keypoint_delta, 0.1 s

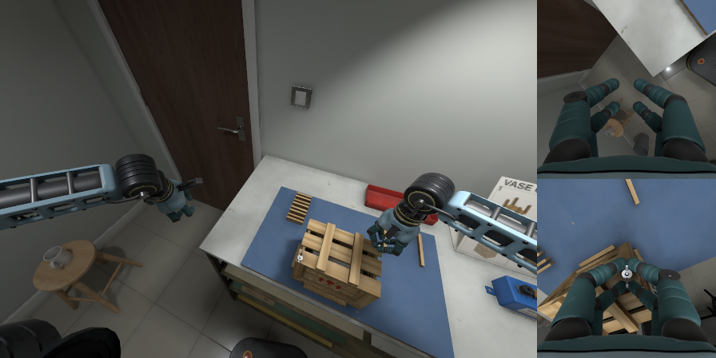R 324 522 248, 0 100 0, 61 0 -79, 0, tips 19 -7 130, 19 8 131, -19 8 131, -19 -6 131. L -252 467 340, -2 93 38, 36 36 -86, 18, tips 18 17 131, 19 -17 131, -19 -18 131, -19 18 131. Base. Camera 711, 0 72 69, 100 0 0

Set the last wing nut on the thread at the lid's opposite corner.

R499498500496499504502499497t500497500i500503500m500503500r500497500 L499500500501500500501500500t500500500i500500500m500500500r500500500 B500500500
